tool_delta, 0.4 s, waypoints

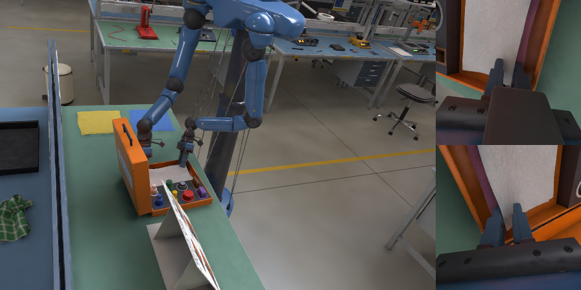R -158 1138 1346, 13 90 -42, 41 -44 -80, 18. L 20 1139 1437, -9 85 -51, -41 44 80, 18. Base. Camera 1978, 11 56 82, 98 -18 0

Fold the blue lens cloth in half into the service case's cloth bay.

R501500490 L501500490 B500500500
